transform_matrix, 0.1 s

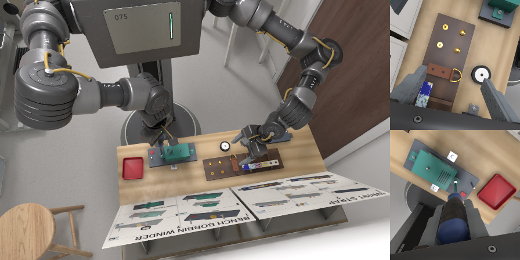R 381 -24 175, 0 0 -100, 66 -75 0, 29. L 462 266 95, 1 -42 -91, -100 -2 0, 82. Base. Camera 753 -26 1002, -41 15 -90, 24 97 5
right matrix: 0.753 0.658 -0.002 0.381 0.658 -0.753 0.000 -0.024 -0.001 -0.001 -1.000 0.175; gripper: 0.029
left matrix: 0.019 -1.000 0.008 0.462 -0.905 -0.021 -0.424 0.266 0.425 0.001 -0.905 0.095; gripper: 0.082
base: 0.000 0.000 0.000

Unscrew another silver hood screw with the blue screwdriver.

right matrix: 0.987 0.159 -0.001 0.382 0.159 -0.987 0.000 -0.023 -0.001 0.000 -1.000 0.174; gripper: 0.001
left matrix: 0.019 -1.000 0.008 0.462 -0.905 -0.021 -0.424 0.266 0.424 0.001 -0.905 0.095
